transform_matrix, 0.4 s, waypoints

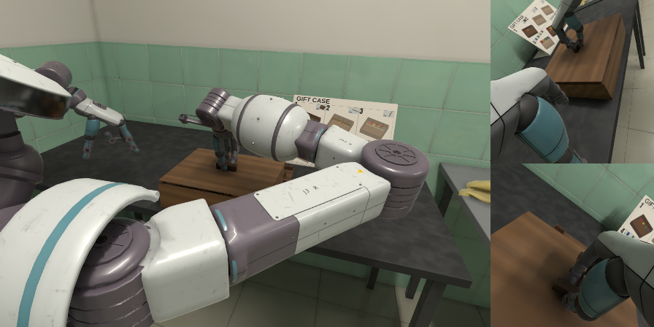R 730 -169 905, 3 -2 -100, 100 -5 3, 12, tips 22 44 153, 30 76 154, 6 76 154. L 612 162 957, 0 0 -100, -59 81 0, 84, tips 21 14 152, 21 -127 154, 9 -54 93. Base. Camera -124 -430 1334, 88 20 -43, 23 -97 3
right matrix: 0.053 0.998 0.025 0.730 0.998 -0.053 -0.018 -0.169 -0.017 0.026 -1.000 0.905; gripper: 0.012; thumb: 0.022 0.044 0.153; index: 0.030 0.076 0.154; middle: 0.006 0.076 0.154
left matrix: -0.806 -0.592 -0.001 0.612 -0.592 0.806 0.002 0.162 0.000 0.002 -1.000 0.957; gripper: 0.084; thumb: 0.021 0.014 0.152; index: 0.021 -0.127 0.154; middle: 0.009 -0.054 0.093
base: 0.000 0.000 0.000

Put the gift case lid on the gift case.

right matrix: 0.053 0.998 0.026 0.729 0.998 -0.053 -0.019 -0.169 -0.017 0.027 -0.999 0.901; gripper: 0.000; thumb: 0.026 0.076 0.139; index: 0.030 0.055 0.145; middle: 0.007 0.065 0.149
left index: 0.021 -0.129 0.153
